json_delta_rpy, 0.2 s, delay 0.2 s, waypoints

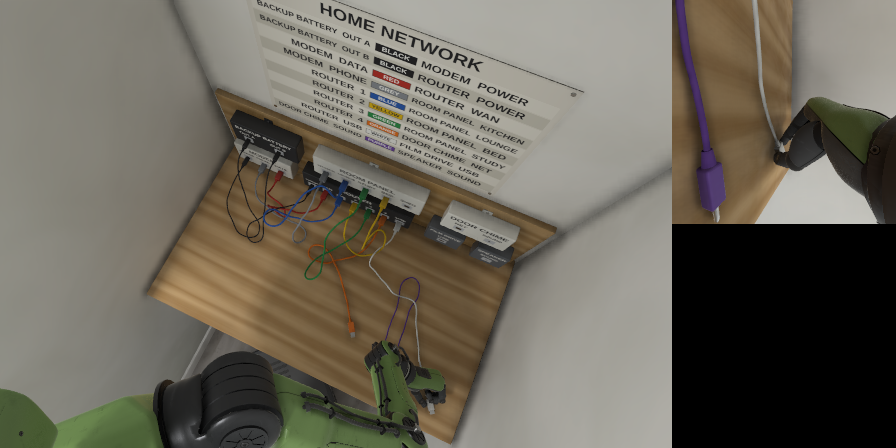R -93 -493 813, -70 10 -71, -14 -99 0, 5, tips 15 33 124, 15 62 126, 7 43 74, -10 40 66. Base. Camera 60 -302 2063, 29 -11 -95, -37 -93 -1

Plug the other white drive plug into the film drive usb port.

{"arm": {"position": {"x": 0.0, "y": 0.2, "z": -0.5}, "rotation": {"roll": 0.0, "pitch": 0.0, "yaw": 0.1}, "grip": 0.00, "thumb": {"thumb_x": 2.3, "thumb_y": 20.9, "thumb_z": -8.1}, "index": {"index_x": 4.1, "index_y": -22.8, "index_z": -9.4}, "middle": {"middle_x": 0.0, "middle_y": 0.0, "middle_z": -3.0}, "ring": {"ring_x": 0.0, "ring_y": 0.0, "ring_z": -2.5}}, "base": {"forward": 0.1, "left": 0.0, "turn_left": 0.0}}
